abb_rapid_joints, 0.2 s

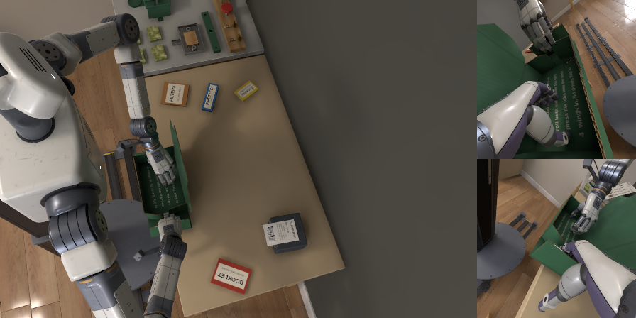R joints 9 62 -68 118 51 -34 -36, 239 -178 838, 2 -6 -100, 9 99 -6, 96, tips 15 -12 123, 21 105 124, 4 106 125, -13 107 122, -28 102 104. L joints 55 39 -125 106 -2 -20 52, 276 73 796, 0 -1 -100, -22 97 -1, 69, tips 14 -5 124, 21 -88 125, 4 -88 125, -12 -89 121, -27 -91 109. Torso joints 867. Base. Camera 258 -514 2268, 20 34 -92, 94 -35 8
T_ROB_R: MoveAbsJ [9.3,61.7,-68.0,118.3,51.2,-33.9,-35.6], vmax, fine, tool0;
T_ROB_R: g_MoveTo 96.0;
T_ROB_R: Set_thumb [14.9,-11.8,123.1];
T_ROB_R: Set_index [21.1,105.2,124.2];
T_ROB_R: Set_middle [4.0,106.1,125.2];
T_ROB_R: Set_ring [-12.6,106.6,122.0];
T_ROB_R: Set_little [-27.6,101.9,103.6];
T_ROB_L: MoveAbsJ [54.5,38.7,-125.3,106.2,-1.8,-20.4,51.5], vmax, fine, tool0;
T_ROB_L: g_MoveTo 68.5;
T_ROB_L: Set_thumb [14.2,-4.7,123.5];
T_ROB_L: Set_index [21.2,-88.1,125.3];
T_ROB_L: Set_middle [4.1,-88.3,124.6];
T_ROB_L: Set_ring [-12.0,-89.4,121.0];
T_ROB_L: Set_little [-27.5,-90.5,108.8];
Set_torso [866.9];
Set_base [0.0,0.0,0.0];

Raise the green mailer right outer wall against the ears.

T_ROB_R: MoveAbsJ [7.4,60.2,-68.0,119.5,47.9,-35.7,-32.4], vmax, fine, tool0;
T_ROB_R: Set_thumb [14.9,-11.8,123.3];
T_ROB_R: Set_index [21.1,105.6,123.8];
T_ROB_R: Set_middle [4.0,106.0,124.7];
T_ROB_R: Set_ring [-12.6,106.8,122.0];
T_ROB_R: Set_little [-28.0,104.6,101.5];
T_ROB_L: MoveAbsJ [52.5,39.2,-123.9,104.3,-3.6,-18.6,51.7], vmax, fine, tool0;
T_ROB_L: g_MoveTo 66.5;
T_ROB_L: Set_thumb [14.7,-6.8,124.1];
T_ROB_L: Set_index [21.1,-88.1,125.4];
T_ROB_L: Set_middle [4.0,-88.0,124.9];
T_ROB_L: Set_little [-27.4,-90.5,108.9];
Set_torso [866.0];
Set_base [0.0,0.2,0.0];
